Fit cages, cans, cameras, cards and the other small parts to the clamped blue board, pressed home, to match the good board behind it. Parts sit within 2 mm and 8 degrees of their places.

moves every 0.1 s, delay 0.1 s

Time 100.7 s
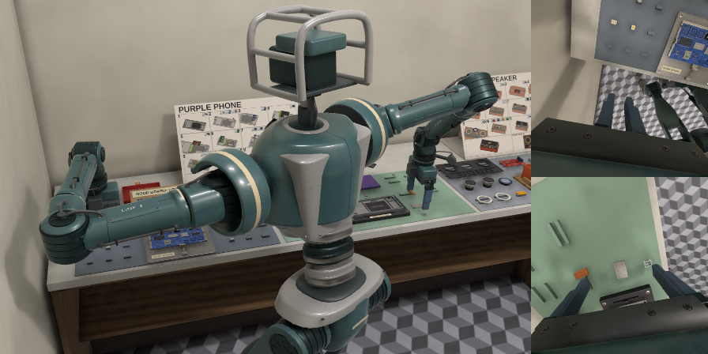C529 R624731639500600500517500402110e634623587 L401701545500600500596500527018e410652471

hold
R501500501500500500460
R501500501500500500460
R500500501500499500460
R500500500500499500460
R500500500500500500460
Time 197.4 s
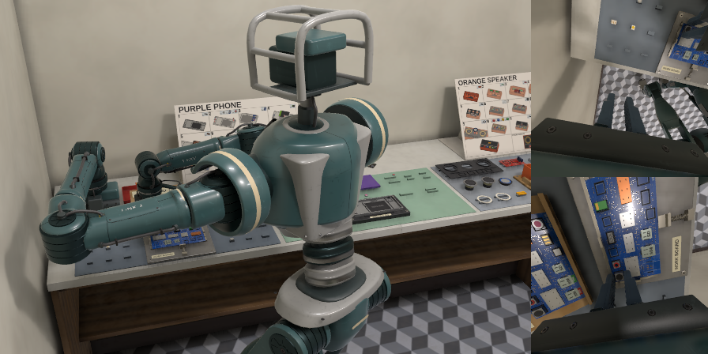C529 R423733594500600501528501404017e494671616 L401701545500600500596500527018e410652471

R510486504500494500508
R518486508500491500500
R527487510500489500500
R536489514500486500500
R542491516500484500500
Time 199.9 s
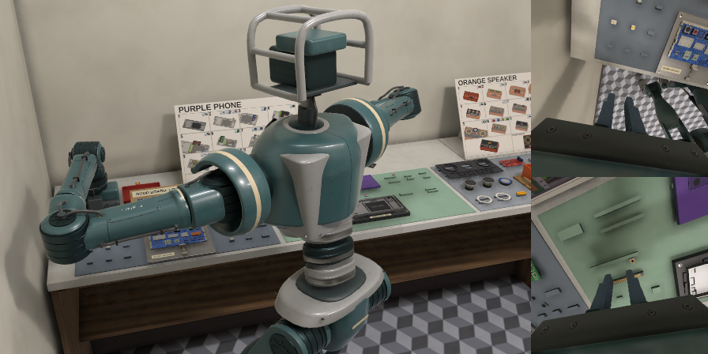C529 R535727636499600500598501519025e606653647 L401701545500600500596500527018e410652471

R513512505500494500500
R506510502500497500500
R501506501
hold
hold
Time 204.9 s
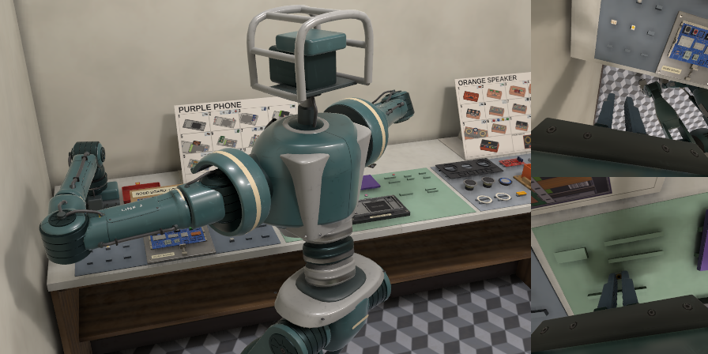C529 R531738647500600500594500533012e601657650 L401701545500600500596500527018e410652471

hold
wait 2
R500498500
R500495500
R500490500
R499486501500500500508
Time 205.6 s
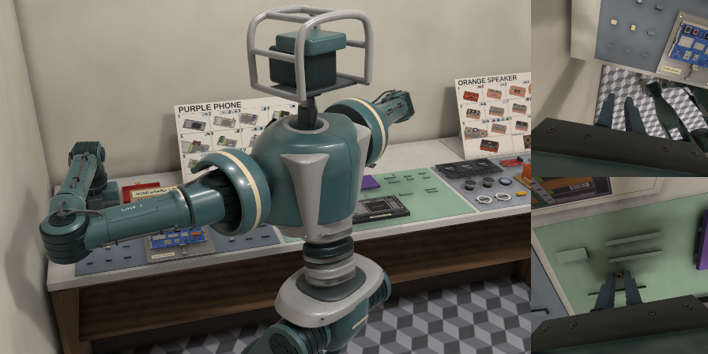C529 R531737647500600500594500533017e601657649 L401701545500600500596500527018e410652471

R498483502
R498484503
R498493503
R499503501
R500505500
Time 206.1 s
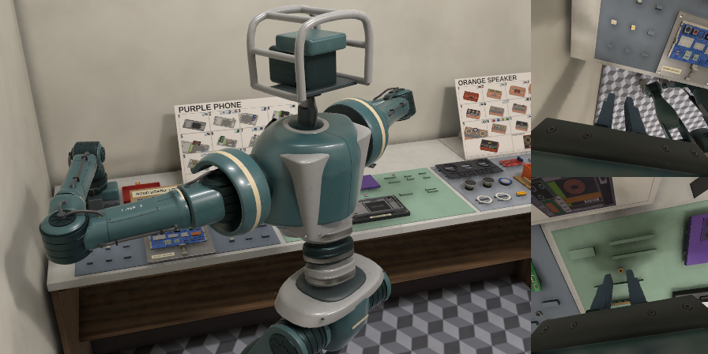C529 R530730648499600500594501533025e602655649 L401701545500600500596500527018e410652471

hold
hold
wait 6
R501506500500499500492e498499501
R502511499e498500501
R501510500e499500501
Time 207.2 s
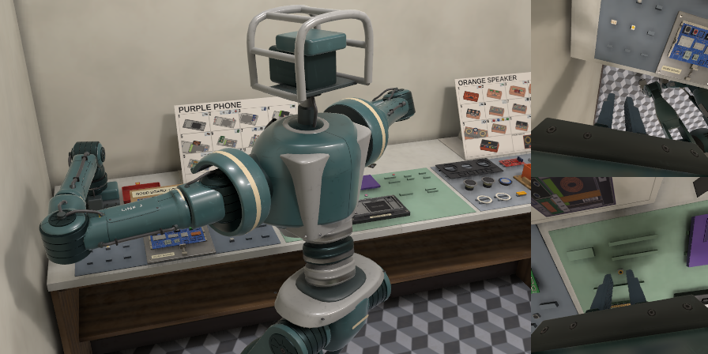C529 R530732648500600500594500534024e602655649 L401701545500600500596500527018e410652471

R501507500
R500506500
R500506499
R500504500
R500503500
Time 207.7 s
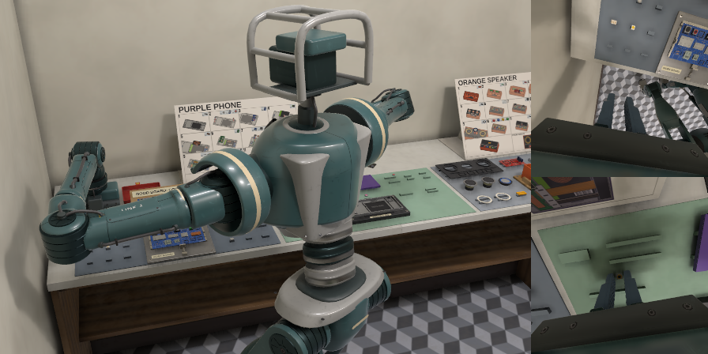C529 R530736648500600500594500534017e601656650 L401701545500600500596500527018e410652471

hold
hold
R500500500500500500483
hold
hold
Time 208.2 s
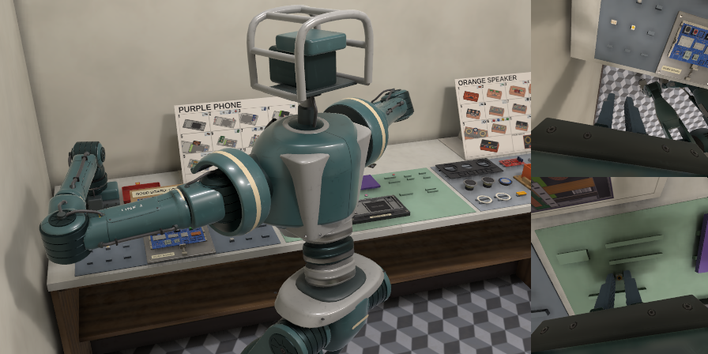C529 R530737648500600500594500534015e601656650 L401701545500600500596500527018e410652471

hold
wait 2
R500497500
R499494500
R499489500500501500500
R497484499500503500500
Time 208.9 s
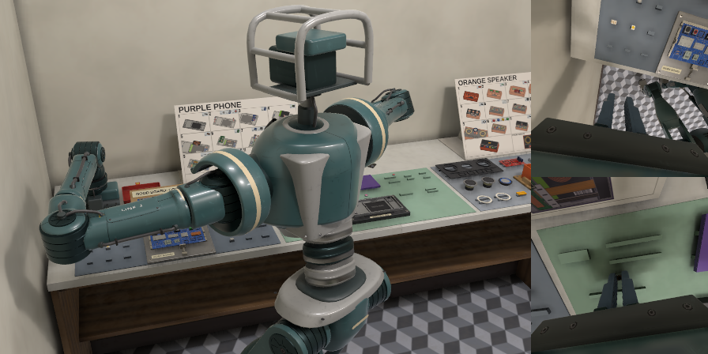C529 R530736648500600500594500534010e601656650 L401701545500600500596500527018e410652471

R491482495500507500500
R484482491500511500500
R475485487500513500500
R468487483499515500500
R464490481499517500500
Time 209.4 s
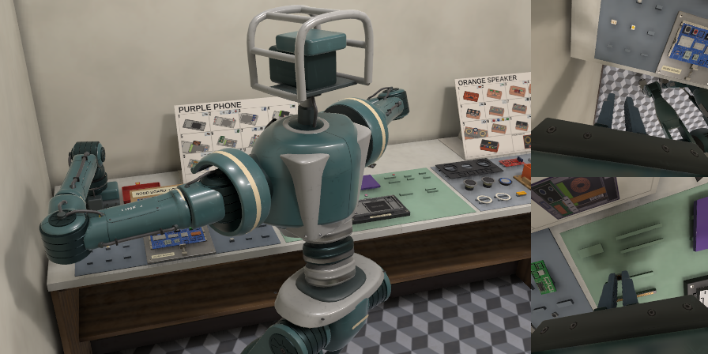C529 R524727644500600500598500520010e597656652 L401701545500600500596500527018e410652471

R462492480500518500500
R461493479500518500500e454507513
R460495479500518501500
R461496480500519501500
R460497479500519500500
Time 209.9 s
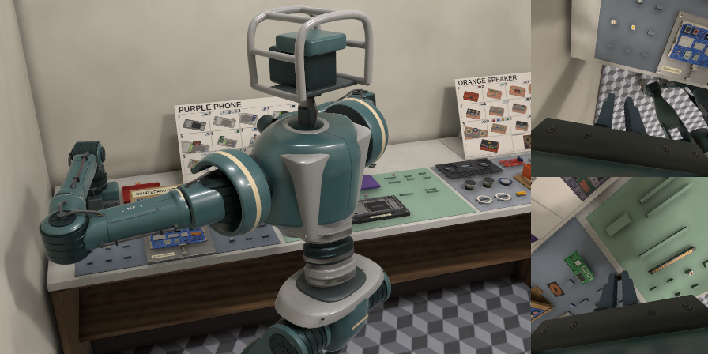C529 R503723634500600500599500488010e574661659 L401701545500600500596500527018e410652471

R460498479500518500500
R460499479500518500500
R461499479499518501500
R461499479500519501500
R461500479500519500500
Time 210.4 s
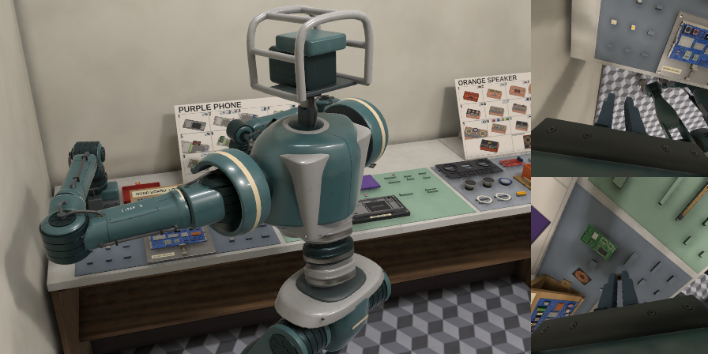C529 R482722623500600500589500455010e548666658 L401701545500600500596500527018e410652471

R460500479500518500500
R460501479500518500500
R461502479500518501500
R461503479500518501500
R461504480500518500500
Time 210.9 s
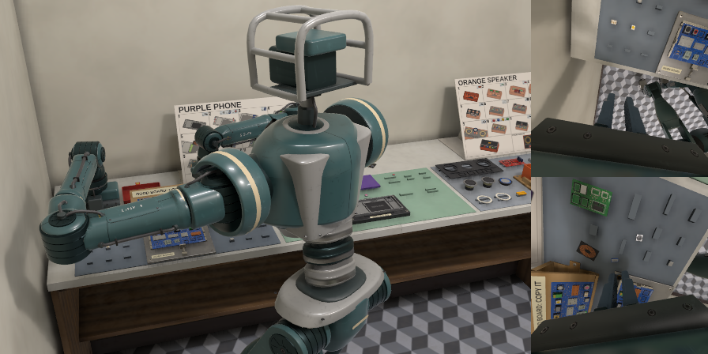C529 R461723612500600501569500428010e525669650 L401701545500600500596500527018e410652471

R461505480500518500500
R461506480500518501500
R464508481500516501500
R469509484500514501500
R477511488500512500500
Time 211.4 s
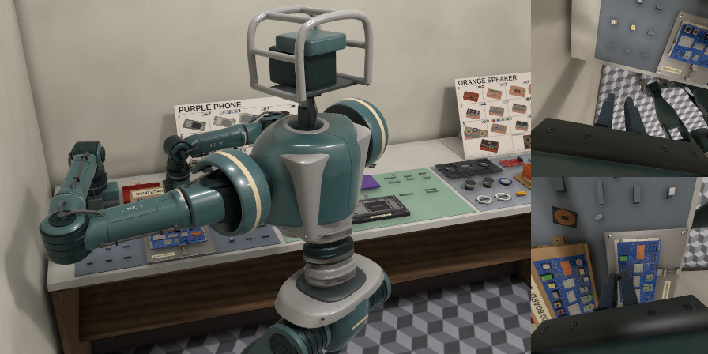C529 R441726601501600501542500409010e507670635 L401701545500600500596500527018e410652471

R484512491500510500500
R491512495500506501500
R496510499500503501500
R499506501
R500502500
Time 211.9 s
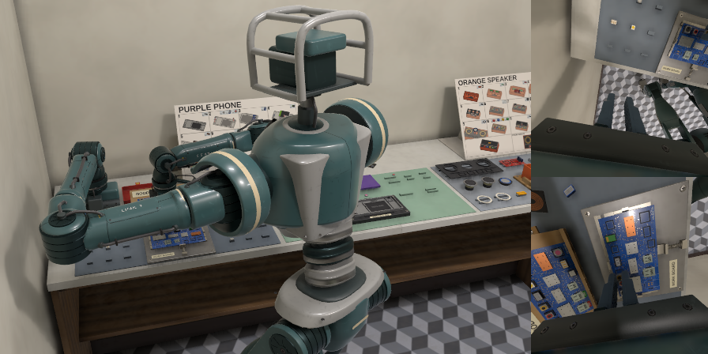C529 R433731597500600501528501404010e501672627 L401701545500600500596500527018e410652471

hold
hold
hold
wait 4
R500501500501500498500
R500502499501500497500
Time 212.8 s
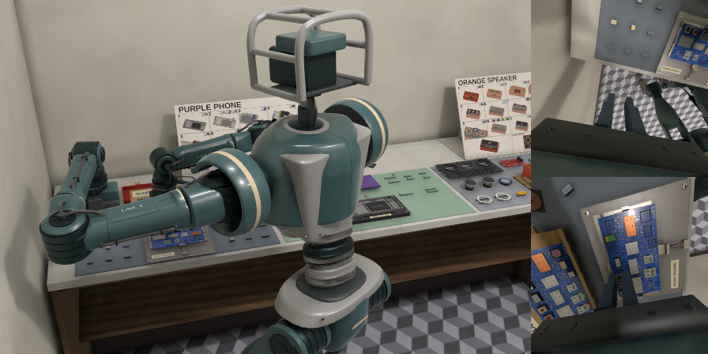C529 R433732597500600501528501404010e501673627 L401701545500600500596500527018e410652471

R500504499
R500505500
R500504500
R500503500
R500503500
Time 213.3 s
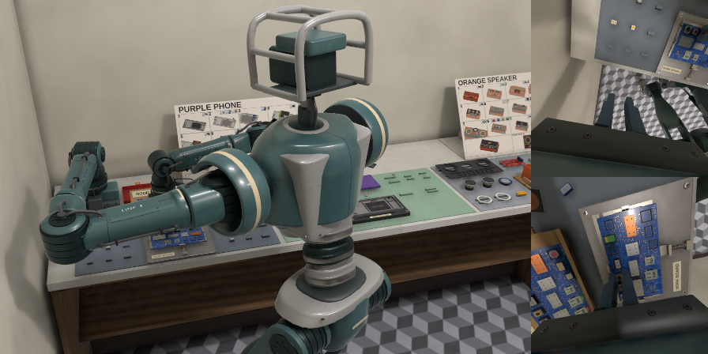C529 R433734597503600502528501404010e500673625 L401701545500600500596500527018e410652471

R500504500
R500506500
R501508500
R501510500
R501512500
R501513500
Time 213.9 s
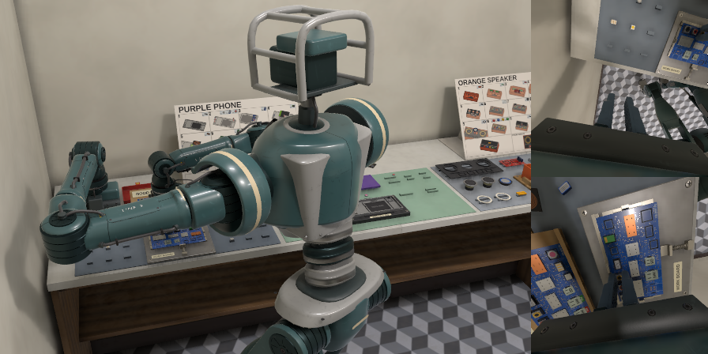C529 R433734597502600502528501404010e500673625 L401701545500600500596500527018e410652471

R501514500
R501515500
R501514500
R501511500
R501507500
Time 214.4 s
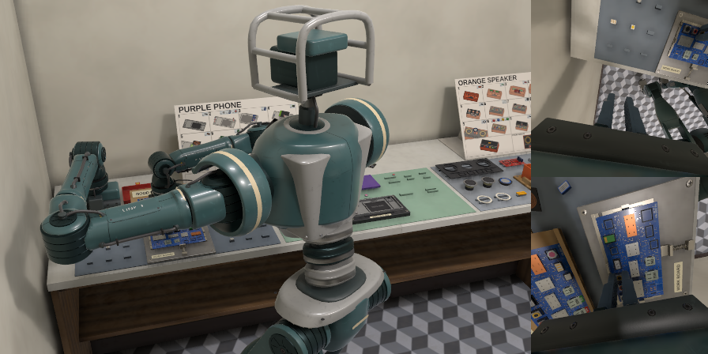C529 R433735597502600502528501404010e500673625 L401701545500600500596500527018e410652471

R501505500
R501503500
R501502500
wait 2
R501501500
R501500500
hold
R500499500
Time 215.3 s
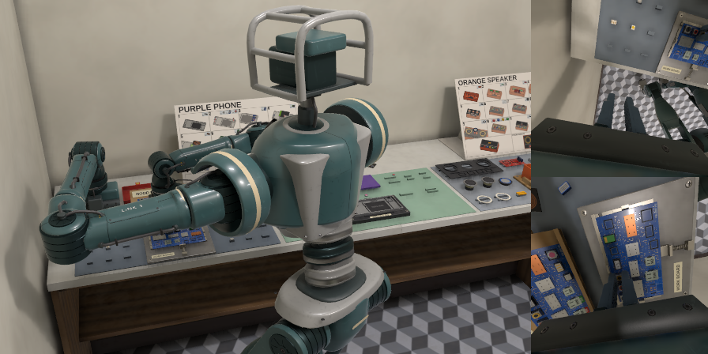C529 R433735597502600502528501404010e500673625 L401701545500600500596500527018e410652471

hold
hold
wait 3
R500501500
R500501500500500500510
R500501500500500500504
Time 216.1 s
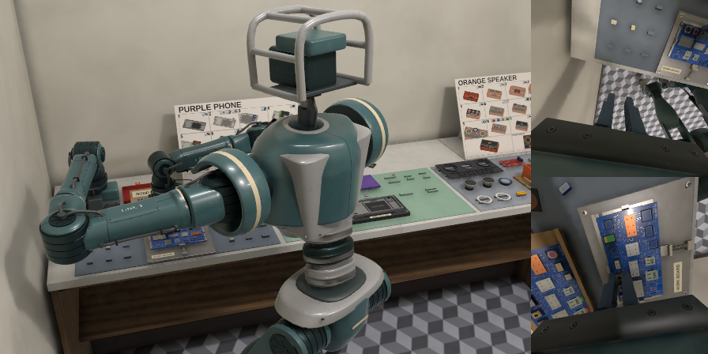C529 R433735597503600502528501404010e500673625 L401701545500600500596500527018e410652471

hold
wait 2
R500499500
R500498500
hold
hold
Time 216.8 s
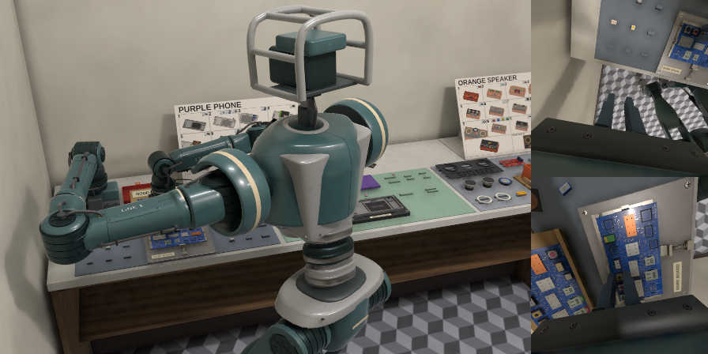C529 R433734597503600502528501404014e500673625 L401701545500600500596500527018e410652471

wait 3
R500498500
R501494500
R502488500
R504484499500500500509
R511482498
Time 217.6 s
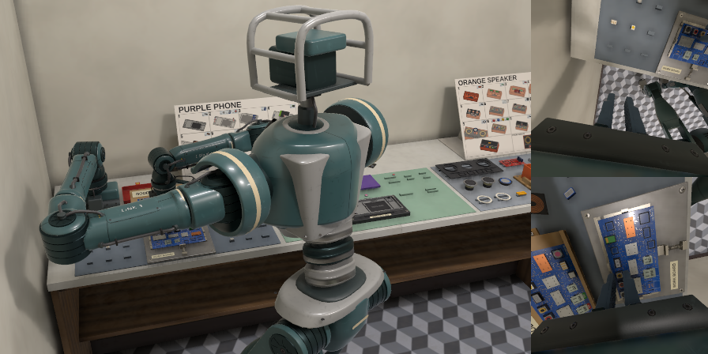C529 R434731597503600502528501404014e500672626 L401701545500600500596500527018e410652471

R520482497
R530484495
R537488494499501501500
R543492493
R546496492
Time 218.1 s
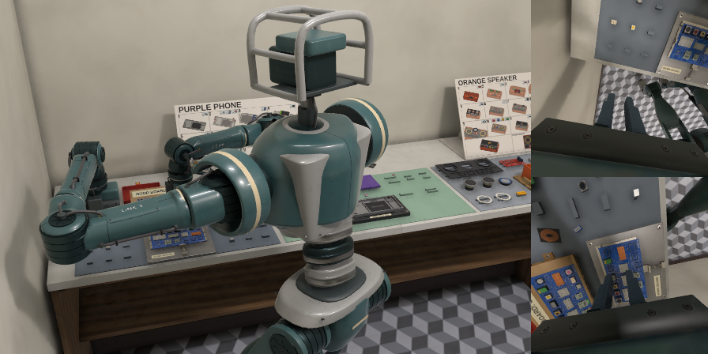C529 R448723594501600501527501404023e507670635 L401701545501600500596500527018e410652471

R547500492500500500500
R547503492
R543506493499501500500
R537509493
R528513495
